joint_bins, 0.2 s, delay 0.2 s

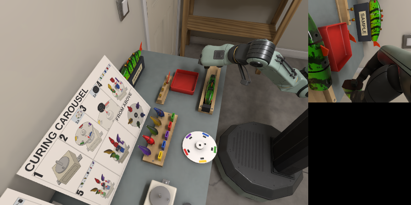R joints -27 0 133 -46 -92 -18, 514 19 98, 15 -69 -71, 98 18 3, 7, tips 20 38 148, 21 75 150, 8 54 76, -13 52 68. Torso joints 663. Base. Camera 507 693 669, 24 -55 -80, -94 -32 -6

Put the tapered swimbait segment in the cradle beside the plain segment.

123 122 128 124 124 138 0 128 128 128 128 128 128 128 128 128 128 128 128 128 128 128 128
